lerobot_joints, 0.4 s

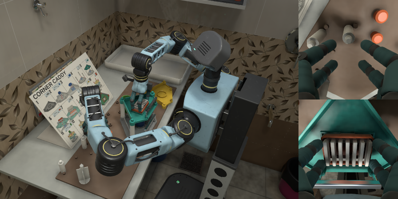R joints 115 3 -86 94 -66 93 -6, 336 84 175, 1 0 -100, 15 -99 0, 71, tips 19 -44 131, 19 43 131, -19 42 131, -19 -46 131. L joints 117 69 -108 113 101 -93 93, 430 298 98, 0 0 -100, -64 -77 0, 35, tips 19 26 131, 19 -25 131, -19 -25 131, -19 25 131. Torso joints 613. Base. Camera -134 835 904, 38 -68 -63, -85 -52 4
{"right_j1.pos": 114.6, "right_j2.pos": 2.7, "right_j3.pos": -86.0, "right_j4.pos": 93.8, "right_j5.pos": -65.7, "right_j6.pos": 93.3, "right_j7.pos": -6.2, "right_grip.pos": 64, "right_thumb_x.pos": 18.7, "right_thumb_y.pos": -44.5, "right_thumb_z.pos": 130.9, "right_index_x.pos": 18.6, "right_index_y.pos": 43.2, "right_index_z.pos": 131.4, "right_middle_x.pos": -18.6, "right_middle_y.pos": 42.2, "right_middle_z.pos": 131.2, "right_ring_x.pos": -18.6, "right_ring_y.pos": -45.6, "right_ring_z.pos": 131.4, "left_j1.pos": 117.0, "left_j2.pos": 68.8, "left_j3.pos": -108.5, "left_j4.pos": 112.8, "left_j5.pos": 101.2, "left_j6.pos": -92.6, "left_j7.pos": 92.7, "left_grip.pos": 31, "left_thumb_x.pos": 18.6, "left_thumb_y.pos": 25.7, "left_thumb_z.pos": 130.7, "left_index_x.pos": 18.6, "left_index_y.pos": -25.2, "left_index_z.pos": 130.7, "left_middle_x.pos": -18.6, "left_middle_y.pos": -25.3, "left_middle_z.pos": 130.6, "left_ring_x.pos": -18.6, "left_ring_y.pos": 24.9, "left_ring_z.pos": 130.7, "t1.pos": 613.3, "forward.pos": 0.0, "left.pos": 0.0, "turn_left.pos": 0.0}

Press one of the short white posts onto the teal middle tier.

{"right_j1.pos": 116.0, "right_j2.pos": 4.9, "right_j3.pos": -83.6, "right_j4.pos": 93.0, "right_j5.pos": -64.0, "right_j6.pos": 96.8, "right_j7.pos": -10.3, "right_grip.pos": 67, "right_thumb_x.pos": 18.7, "right_thumb_y.pos": -41.1, "right_thumb_z.pos": 131.0, "right_index_x.pos": 18.6, "right_index_y.pos": 40.4, "right_index_z.pos": 131.4, "right_middle_x.pos": -18.6, "right_middle_y.pos": 38.5, "right_middle_z.pos": 131.3, "right_ring_x.pos": -18.6, "right_ring_y.pos": -42.9, "right_ring_z.pos": 131.5, "left_j1.pos": 117.0, "left_j2.pos": 68.8, "left_j3.pos": -108.5, "left_j4.pos": 112.8, "left_j5.pos": 101.3, "left_j6.pos": -92.6, "left_j7.pos": 92.8, "left_grip.pos": 31, "left_thumb_x.pos": 18.6, "left_thumb_y.pos": 25.7, "left_thumb_z.pos": 130.6, "left_index_x.pos": 18.6, "left_index_y.pos": -25.3, "left_index_z.pos": 130.7, "left_middle_x.pos": -18.6, "left_middle_y.pos": -25.4, "left_middle_z.pos": 130.5, "left_ring_x.pos": -18.6, "left_ring_y.pos": 25.0, "left_ring_z.pos": 130.7, "t1.pos": 613.4, "forward.pos": 0.0, "left.pos": -0.1, "turn_left.pos": 0.0}
